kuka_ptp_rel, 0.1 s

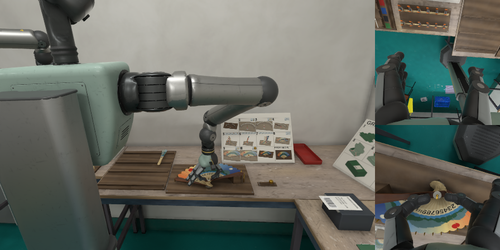R joints 82 75 -117 119 -59 -18 20, 348 -384 44, 0 0 -100, -33 94 0, 25, tips 0 -22 129, 23 102 129, 0 20 131, -23 101 131. L joints 161 55 -143 119 -84 35 -132, 418 358 416, -1 0 -100, 0 -100 0, 126, tips 0 76 145, 23 -74 147, 0 -74 147, -23 -74 147. Torso joints 824. Base. Camera -510 -392 632, 94 11 -33, 10 -99 -5

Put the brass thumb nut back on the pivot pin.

R: PTP_REL {A1 1.18, A2 1.11, A3 0.68, A4 1.11, A5 -1.83, A6 0.62, A7 -0.14}
R: GRIP(25.3)
L: PTP_REL {A1 0.05, A2 0.05, A3 -0.01, A4 0.06, A5 -0.03, A6 -0.01, A7 0.01}
